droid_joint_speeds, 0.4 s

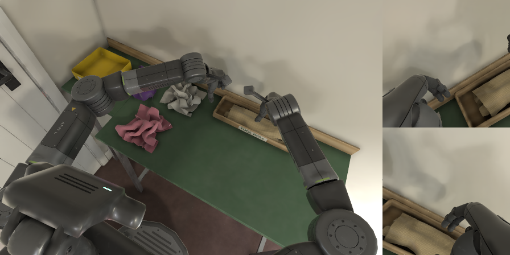R joints 120 35 -107 78 82 -55 56, 686 -169 130, 6 17 -98, 100 -6 5, 48, tips 15 15 124, 24 78 125, 6 78 126, -10 40 66, -22 39 60. L joints 104 15 -79 67 64 -70 55, 690 12 127, 3 -17 -98, -100 4 -3, 60, tips 15 -9 125, 24 -84 126, 6 -84 125, -10 -40 66, -21 -39 59. Torso joints 174. Base. Camera 146 -154 775, 47 23 -85, 49 -87 4

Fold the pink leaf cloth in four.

[0.06, 0.05, 0.04, 0.30, -0.01, -0.06, -0.03, 0.57, 0.000, 0.015, -0.001, 0.000, -0.010, 0.000, 0.000, -0.009, 0.000, 0.000, 0.000, 0.000, 0.000, 0.000, 0.000, -0.01, 0.36, 0.06, 0.49, 0.09, -0.08, -0.12, 0.61, 0.000, -0.026, -0.001, 0.000, 0.024, -0.001, 0.000, 0.023, 0.000, 0.000, 0.000, 0.000, 0.000, 0.000, 0.000, 0.000, 0.000, 0.000, 0.000]
